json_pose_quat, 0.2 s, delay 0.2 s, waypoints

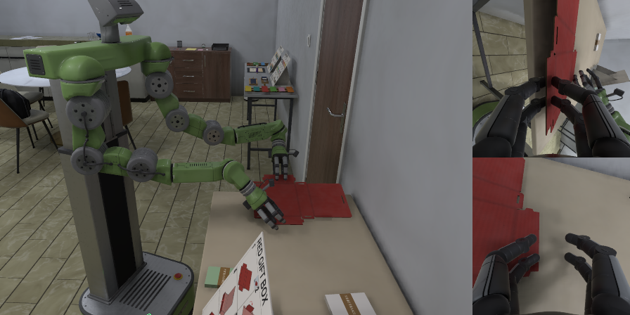R 655 31 34, 71 9 -70, 33 -91 23, 44, tips 18 -30 147, 18 30 146, -18 30 147, -18 -28 147. L 593 301 61, 30 -74 -60, 22 -56 80, 0, tips 18 6 146, 18 -7 146, -18 -7 146, -18 6 146. Base. Camera 892 -1009 773, -33 85 -42, 93 37 1
{"right": {"position": [0.655, 0.031, 0.034], "rotation": [0.039, 0.900, 0.203, 0.383], "gripper": 0.044, "thumb": [0.018, -0.030, 0.147], "index": [0.018, 0.030, 0.146], "middle": [-0.018, 0.030, 0.147], "ring": [-0.018, -0.028, 0.147]}, "left": {"position": [0.593, 0.301, 0.061], "rotation": [0.437, 0.879, 0.171, 0.088], "gripper": 0.000, "thumb": [0.018, 0.006, 0.146], "index": [0.018, -0.007, 0.146], "middle": [-0.018, -0.007, 0.146], "ring": [-0.018, 0.006, 0.146]}, "base": [0.000, 0.000, 0.000]}

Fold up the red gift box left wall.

{"right": {"position": [0.653, 0.030, 0.020], "rotation": [0.047, 0.901, 0.205, 0.379], "gripper": 0.045, "index": [0.018, 0.030, 0.147], "middle": [-0.018, 0.031, 0.147], "ring": [-0.018, -0.049, 0.149]}, "left": {"position": [0.604, 0.270, 0.136], "rotation": [0.366, 0.911, 0.177, 0.070], "thumb": [0.018, -0.017, 0.132], "index": [0.018, 0.027, 0.123], "middle": [-0.018, 0.026, 0.124], "ring": [-0.018, -0.027, 0.123]}}
